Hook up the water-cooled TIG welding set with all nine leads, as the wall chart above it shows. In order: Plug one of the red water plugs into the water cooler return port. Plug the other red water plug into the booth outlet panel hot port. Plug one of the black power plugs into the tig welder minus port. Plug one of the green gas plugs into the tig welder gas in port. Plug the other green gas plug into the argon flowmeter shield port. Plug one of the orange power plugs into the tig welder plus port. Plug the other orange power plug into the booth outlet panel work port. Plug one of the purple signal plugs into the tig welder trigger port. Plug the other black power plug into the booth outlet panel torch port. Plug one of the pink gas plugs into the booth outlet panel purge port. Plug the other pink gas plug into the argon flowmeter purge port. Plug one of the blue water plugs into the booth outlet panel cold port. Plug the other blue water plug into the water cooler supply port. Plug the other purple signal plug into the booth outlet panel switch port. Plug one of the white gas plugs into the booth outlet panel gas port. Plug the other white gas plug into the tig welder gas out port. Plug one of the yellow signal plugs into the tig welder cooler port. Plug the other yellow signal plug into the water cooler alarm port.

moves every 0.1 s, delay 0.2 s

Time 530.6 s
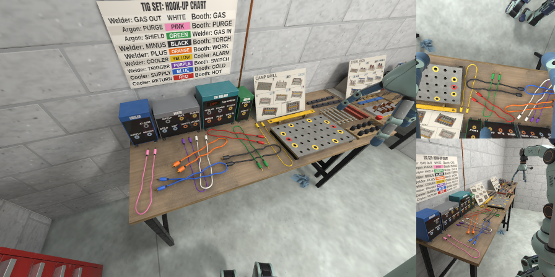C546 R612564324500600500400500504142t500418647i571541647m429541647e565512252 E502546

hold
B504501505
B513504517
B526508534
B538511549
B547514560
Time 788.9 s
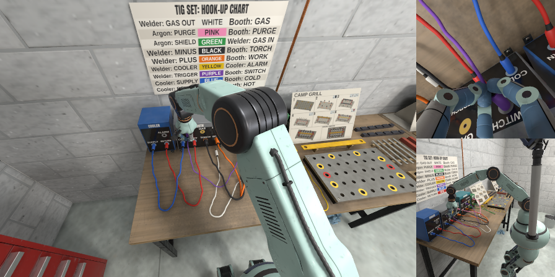C546 R478637380500599516447486583000t500494647i510505647m494502649e520544300 E492546

Rt500519487i475487480m526486477
Rt500500496i492497493m505498492
R501499498t500487499i506505498m490508497
R501498495t500484500i508506500m488509499
R501495493t500483501i508506500m487509500
R501491492t500491501i505503501m493505501
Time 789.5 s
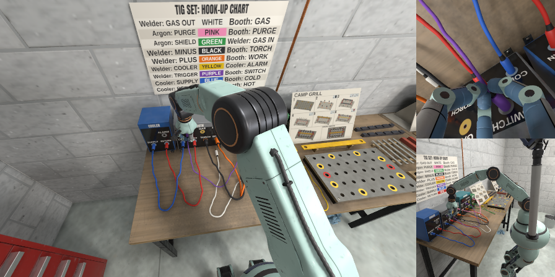C546 R478637379500599516447486583007t500489645i513507646m491504645e520543300 E492546

R501486492t500499500i501501500m498501500
R503482489499501500500
R507481483499504500500
R513488471499514501500
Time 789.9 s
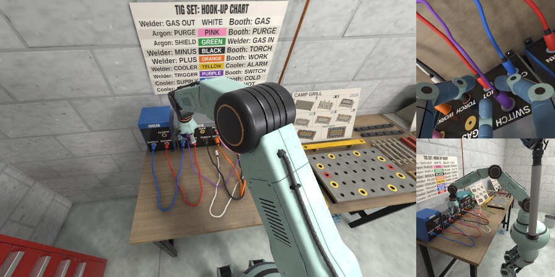C546 R479632376500599516447486584028t500477646i519511646m482511646e522538296 E492546

R518496459499525502500
R521501452499529502500
R521502452499527502500
R521503452498526502500
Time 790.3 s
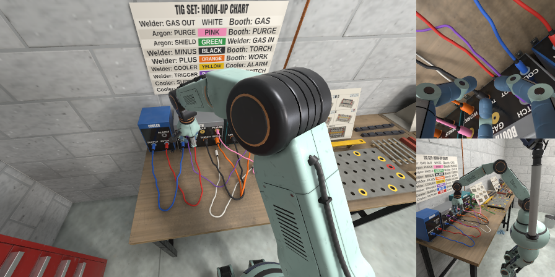C546 R485628361501599515471486594026t500479646i518511646m482510646e528527285 E492546

R522504451497527502500
R522503451497527502500
R522503451497526502500
R522503451497526502500
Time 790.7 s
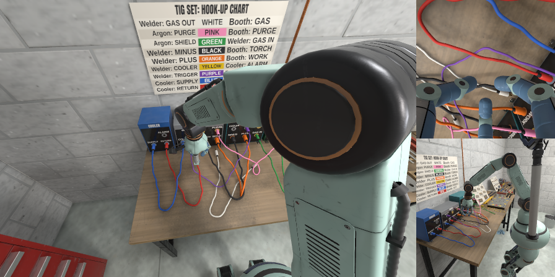C546 R494630340503599513510487599026t500479646i518511646m482510646e535518273 E492546

R521503452496526502500
R522503451496526502500
R522504452496526502500
R521508452495528502500
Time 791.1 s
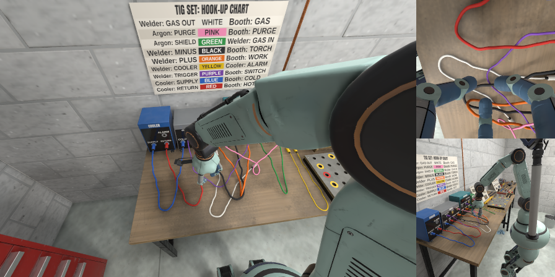C546 R504631319503600508547492588026t500479646i518511646m482510646e543512260 E492546

R519514456495528502500
R514529469497518501500
R508541483
R503543493
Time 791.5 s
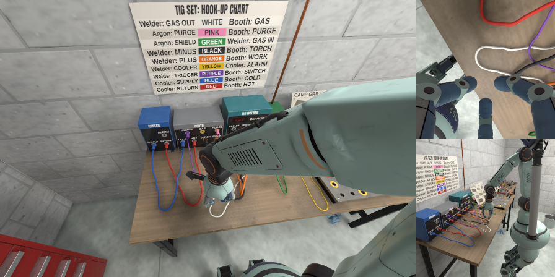C546 R512637299501600501578498563026t500479646i518511646m482510646e547510254 E492546

R501535498499500500500
R501523500
R500514500
R500507500
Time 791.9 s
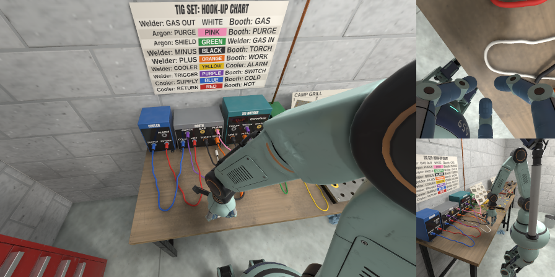C546 R514653296502600500579499561026t500479646i518511646m482510646e539515266 E492546

hold
R500500500
hold
R500502500
R500512500
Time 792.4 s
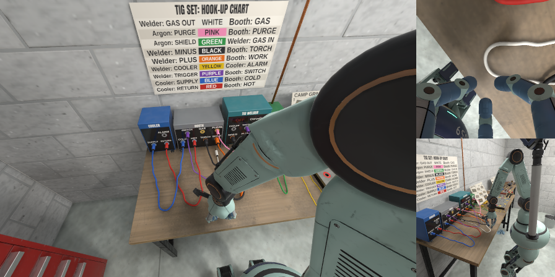C546 R514656296502600500579499561026t500479646i518511646m482510646e538515268 E492546

R500521501
R500524501
R500522500
R500516499
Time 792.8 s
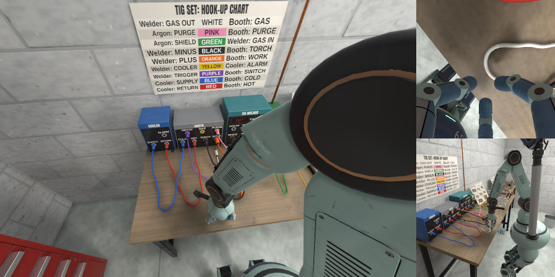C546 R514663296502600500579499561026t500479646i518511646m482510646e533519274 E492546

R500510500
hold
R500501500
Rt500502499i497498499m503499499
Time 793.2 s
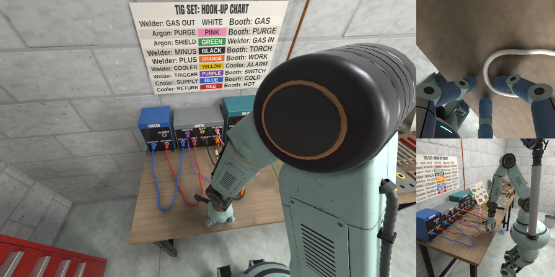C546 R514668296502600500579499561025t500479646i518511646m482510646e530522279 E492546

Rt500506498i492495497m507496497
R500501500t500509496i488493494m511493494
R500501502t500507497m509494495
R500501503t500505498i494496497m506496497
